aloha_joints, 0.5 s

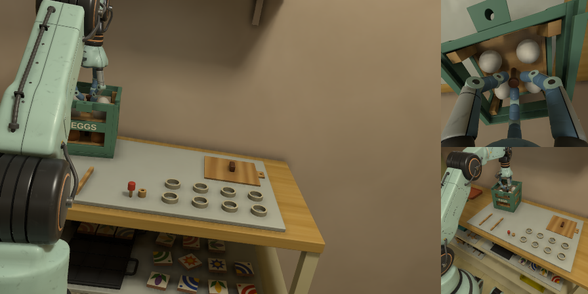R joints -6 35 53 -1 81 -46, 606 59 167, 2 0 -100, 62 78 1, 24, tips 0 -20 147, 17 10 146, -17 10 146. Torso joints 209. Base. Camera -518 -192 488, 93 -13 -35, -7 -98 18
[-0.100, 0.616, 0.917, -0.020, 1.413, -0.796, 0.17, 0.000, -0.020, 0.147, 0.017, 0.010, 0.146, -0.017, 0.010, 0.146, 0.209, 0.000, 0.000, 0.000]

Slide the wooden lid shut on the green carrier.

[-0.099, 0.552, 0.909, -0.018, 1.500, -0.790, 0.17, 0.000, -0.020, 0.147, 0.018, 0.010, 0.146, -0.017, 0.010, 0.146, 0.209, 0.000, 0.000, 0.000]
